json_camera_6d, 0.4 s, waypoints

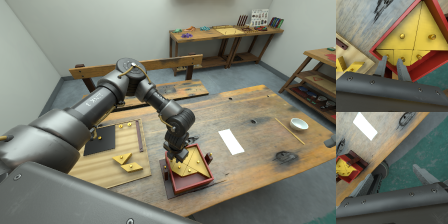R 549 107 360, 0 67 74, 96 20 -18, 110. L 34 234 625, 0 67 74, 75 50 -44, 28. Base. Head 16 48. Camera 1548, 0 -67 -74
{"right": {"position": [0.549, 0.107, 0.360], "rotation": [0.275, -0.714, 0.644, 0.961, 0.205, -0.183], "gripper": 0.110}, "left": {"position": [0.034, 0.234, 0.625], "rotation": [0.665, -0.556, 0.498, 0.747, 0.496, -0.444], "gripper": 0.028}, "base": [0.000, 0.000, 0.000], "head": [0.278, 0.837]}

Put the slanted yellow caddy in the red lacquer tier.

{"right": {"position": [0.548, 0.106, 0.360], "rotation": [0.275, -0.714, 0.644, 0.961, 0.204, -0.184], "gripper": 0.110}, "left": {"position": [-0.128, 0.231, 0.657], "rotation": [0.338, -0.698, 0.632, 0.941, 0.253, -0.224], "gripper": 0.028}, "base": [0.000, 0.000, -0.001], "head": [0.278, 0.837]}
